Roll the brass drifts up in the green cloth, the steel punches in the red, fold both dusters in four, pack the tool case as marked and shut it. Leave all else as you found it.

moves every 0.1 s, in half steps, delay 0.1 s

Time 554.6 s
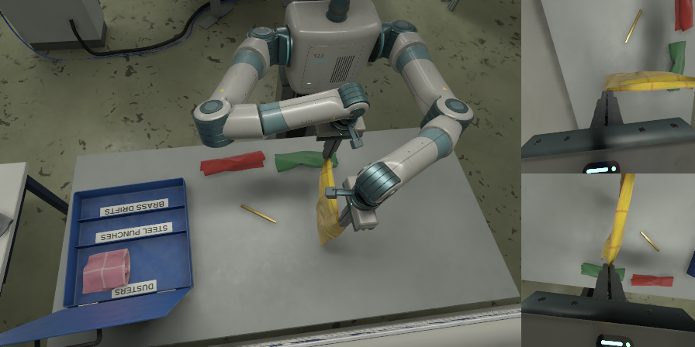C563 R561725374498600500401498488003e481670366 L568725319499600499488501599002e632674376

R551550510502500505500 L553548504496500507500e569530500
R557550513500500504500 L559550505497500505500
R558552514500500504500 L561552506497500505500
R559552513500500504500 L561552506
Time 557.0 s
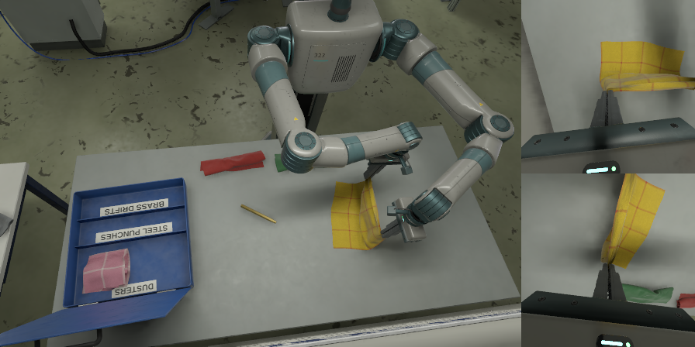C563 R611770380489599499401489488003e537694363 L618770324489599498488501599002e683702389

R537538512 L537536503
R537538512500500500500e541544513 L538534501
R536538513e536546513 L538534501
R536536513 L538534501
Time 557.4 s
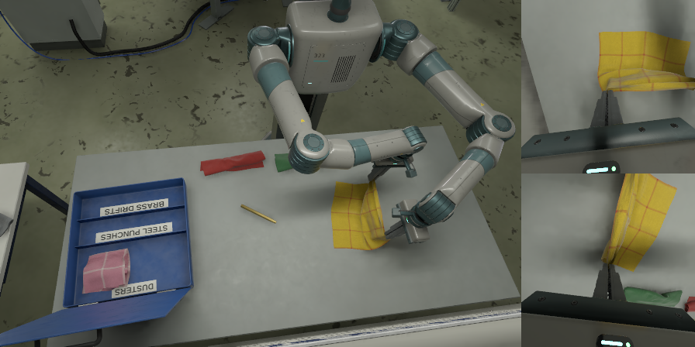C563 R617775381488599499401488488003e543699364 L623775325489599498488501599002e687705391

R538536514 L537536503
R538536514 L537536503497500501500
R538536514 L538534501
R539536513 L538534501
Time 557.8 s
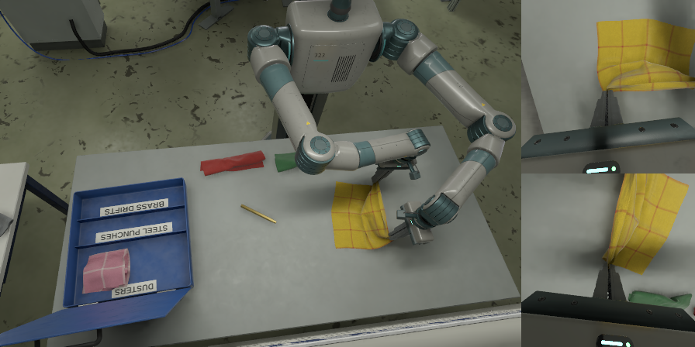C563 R623781381488599499401488489003e548704367 L629781326488599498488501599002e690708394

R536538513502500501500 L538534501497498501500
R536538513 L538536501
R536536513 L538534501
R538536514 L537536503
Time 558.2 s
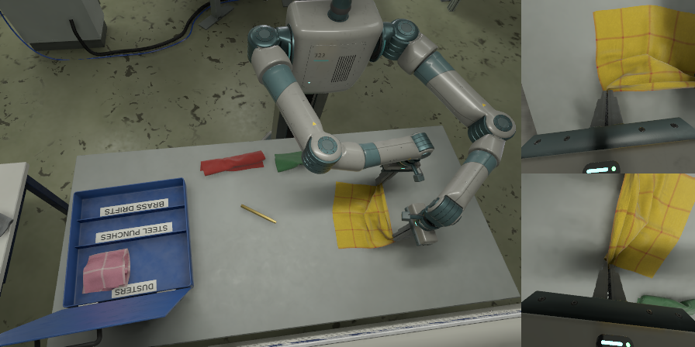C563 R628786382488599499401488489003e554708369 L635786326488599498488500599002e693711397

R536536513 L537534503
R532530513 L531528501
R524524511 L525522500
R515516511
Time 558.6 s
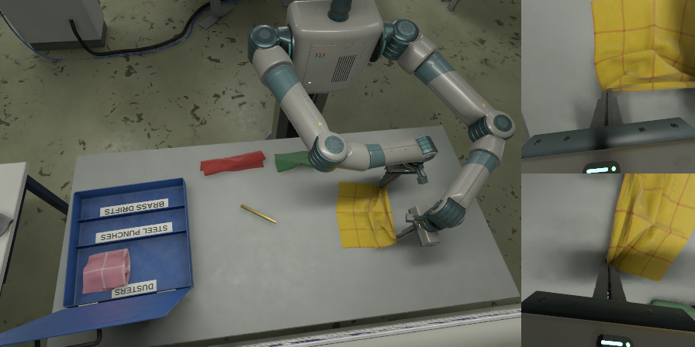C563 R634791383488599499401488489003e559711372 L640791327488599498488500599002e695713399

L508506498
hold
R500502509502498501500
R500500509
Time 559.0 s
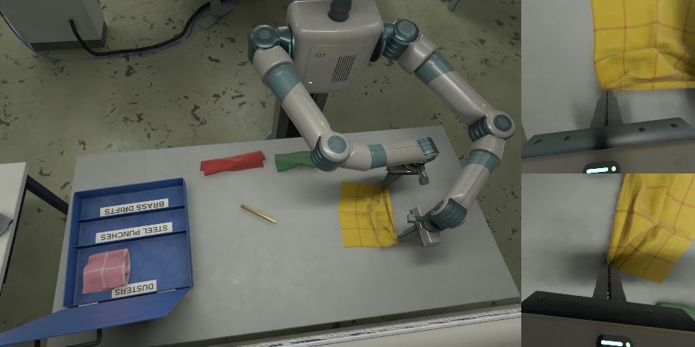C563 R635793383488599499401488489003e560712373 L642793327488599498488500599002e696714399

hold
hold
R499498506500500500510 L499498497497498501510
R500498504501500498518 L498496499497498501519
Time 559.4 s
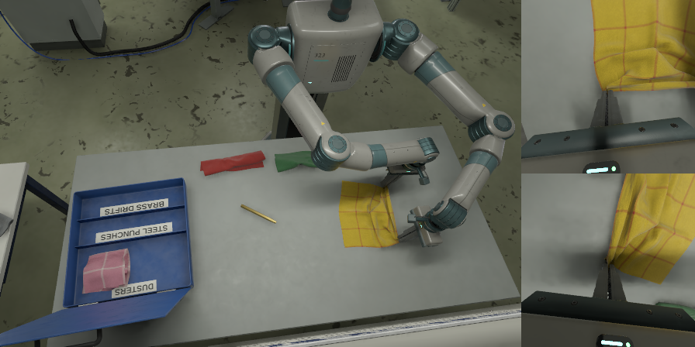C563 R635793383487599499402487488003e561712373 L642793327488599498488500599002e696714399

R501494503 L500494504
R501490498500500500510 L502490508498500499510
R501482498 L507482508
R502474501500500500504 L509474505500500500503
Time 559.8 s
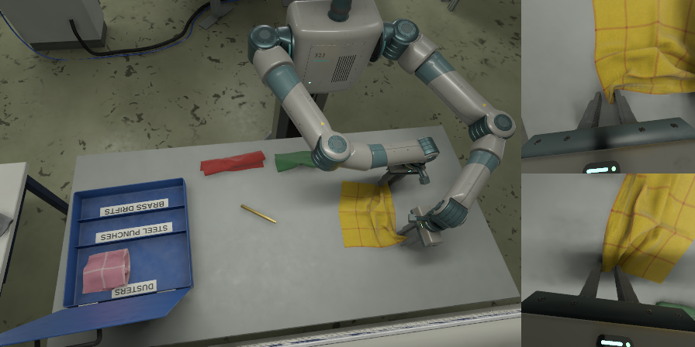C563 R636792383488599499401488488031e561711373 L642792327488599497487502599031e697713400

R498462503 L512462502
R493452505e497472494 L512452500500502500500
R486448504501500498500e486466488 L504446500499510497500e500470496
R480448503500500496500 L496448500500520496503
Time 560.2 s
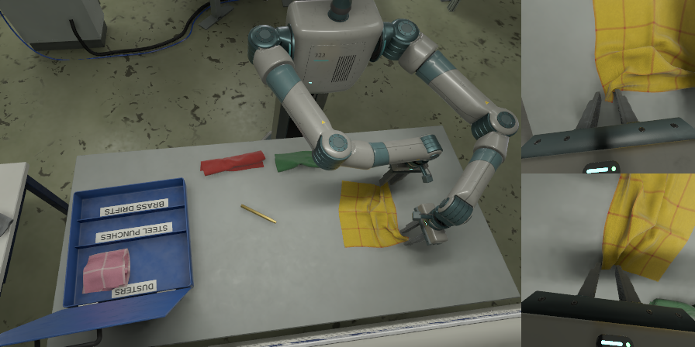C563 R636787383488599499401488488035e560707372 L644787327487599497488502599034e698711401

R473454499 L483454502499532493500
R468460496501500494503 L473460503499540493500
R466466495502500492500 L467464502498546492500
R465468492500500491500 L464466503498548492500
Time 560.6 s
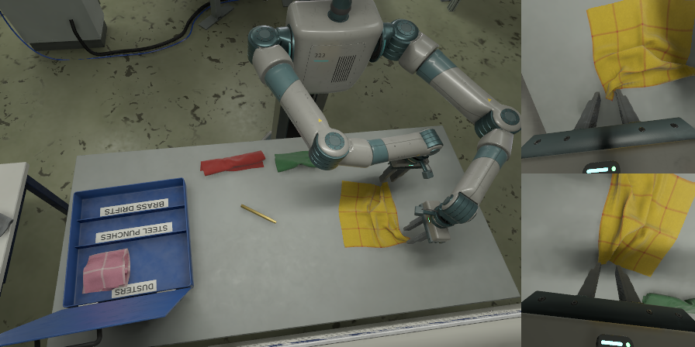C563 R632780383490600499401490488038e554703369 L642780327490599498504502600037e696706398

R465468492500500491500 L462466502499548490500
R465468492500500491500 L461466504499548490503
R464468494500500491500 L460468503499548490500
R464468494502500492500 L461468501499548490500
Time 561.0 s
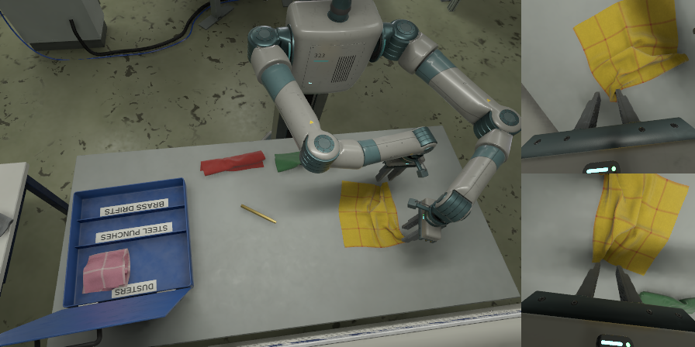C563 R627776382495600500401495488038e546701366 L637776327494600499529502596040e692703395

R464470494502500492500 L461470501498548492500e468474475
R464474494501500494500 L461472501498548492500e469480478
R467478493 L462476502498548495500e471484479
R469480494 L462478502499550497500e471488479
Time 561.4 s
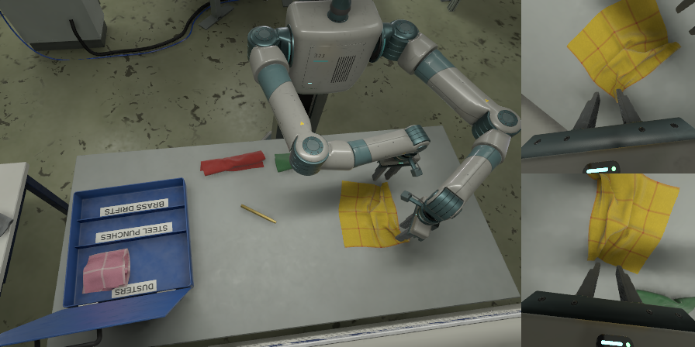C563 R622771380499600500401499488038e539699363 L631771327499600499552502585040e688700392

R471486495 L465484501499550497500
R470486492 L465486501500550500500
R470486492 L463486500498548499500
R469488494 L463486500500548500500
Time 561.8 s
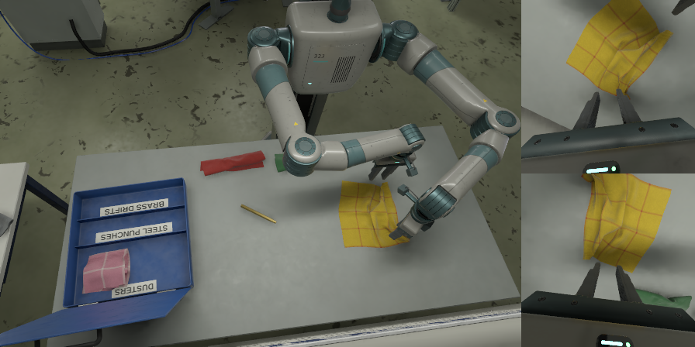C563 R618769379500600500401500488038e535699362 L626769327500600499572501569040e684699389

R469488494 L463488500498548499500
R469488494 L463488500500550500500
R469488494 L463488500500550500500
R468488491 L464488498500550500500
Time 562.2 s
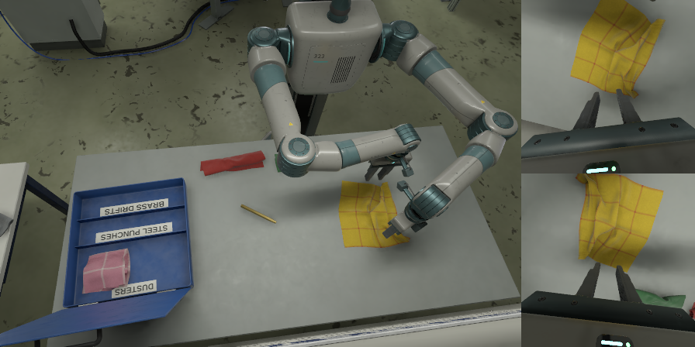C563 R614768378500600500401500488038e530698361 L621768327499600499588501548040e681698387

R468488491 L463488500498548499500
R469490494 L465488501498548499500
R473490494 L469490501498542499500
R479492497e477490496 L477490501501532498500
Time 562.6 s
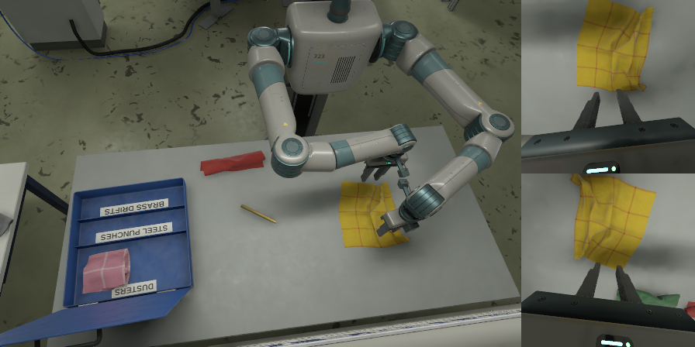C563 R609766376500600500401500488038e526697360 L616766326499600499597501524040e678698386

R487494499e485494498 L484494500500520500500
hold
L495498502500504500500
hold
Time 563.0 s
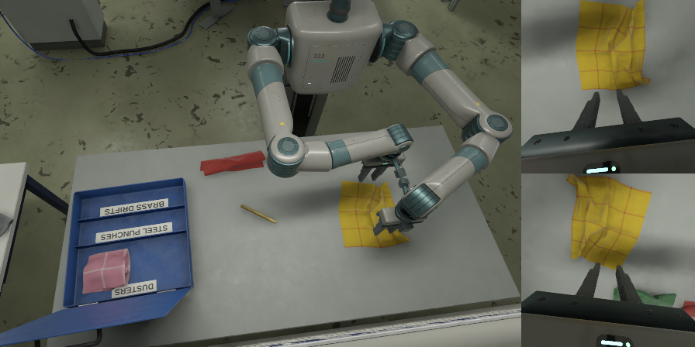C563 R607766376500600500401500488038e524696360 L613765326499600499599501513040e676697385

L498498503
hold
hold
hold
R496498503 L496498503
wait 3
